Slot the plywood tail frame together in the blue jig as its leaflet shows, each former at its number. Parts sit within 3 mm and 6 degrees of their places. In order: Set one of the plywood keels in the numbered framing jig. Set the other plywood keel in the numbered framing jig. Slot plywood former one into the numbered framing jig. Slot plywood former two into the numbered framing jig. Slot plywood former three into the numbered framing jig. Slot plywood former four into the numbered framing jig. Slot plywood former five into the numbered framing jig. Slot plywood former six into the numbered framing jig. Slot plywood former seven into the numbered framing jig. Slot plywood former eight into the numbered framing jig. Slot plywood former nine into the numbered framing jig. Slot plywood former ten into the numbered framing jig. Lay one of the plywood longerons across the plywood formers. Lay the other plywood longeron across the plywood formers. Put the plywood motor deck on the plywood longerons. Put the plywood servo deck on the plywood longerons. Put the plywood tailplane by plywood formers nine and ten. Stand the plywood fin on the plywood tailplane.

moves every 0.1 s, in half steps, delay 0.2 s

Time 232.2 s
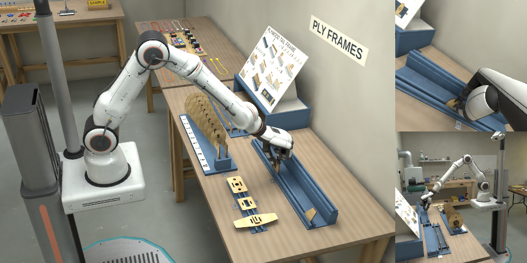C533 R581740562510599500598490519000t521554677i523576679m509562605r486557594l470556584e465612538

Rt501514495m500500495r500500496
Rt501514495m500500495r500500496l501501496
Rm500500496r500500496
Rm500500496r500501496l500501497
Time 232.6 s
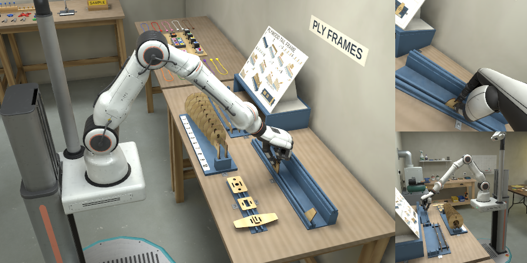C533 R581740562510599500598490519000t522556676i524575678m509562600r486557589l470557580e465612538

Rm500500496r500501496l500501497
R498496499m500500496r500501496l500501497
R498492499m500500496r500501496l500501497
R498490499
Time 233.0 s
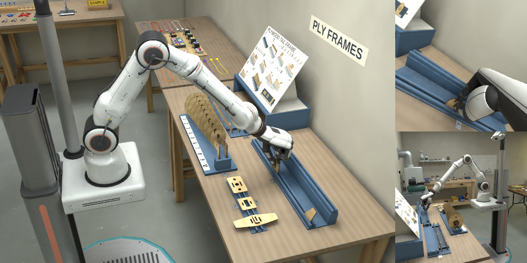C533 R581740562510599500598490519000t522556676i524575678m509562593r486558583l470558575e465612538

R499488497m500501497r499502498l500501498
R498484499
R498478499
R498476499m500501499r500502499
